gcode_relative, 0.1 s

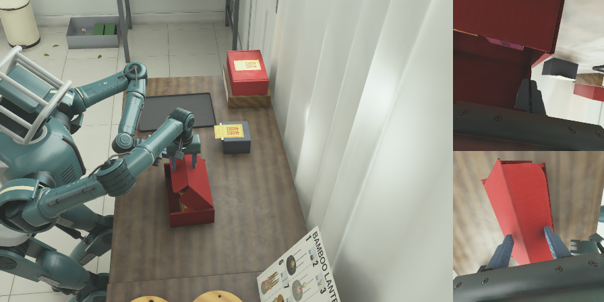R 496 9 185, 0 0 -100, -99 -11 0, 57. L 470 119 122, 90 10 -42, -11 99 0, 2. Base. Camera 536 -1081 1341, 7 71 -71, 100 -6 3

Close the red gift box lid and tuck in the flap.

T1 G91 G1 X1.0 Y0.6 Z-1.9 A0.5 B-2.4 C-0.2 S45.1
T2 G91 G1 X0.0 Y0.0 Z0.0 A0.0 B0.0 C0.0 S0.0
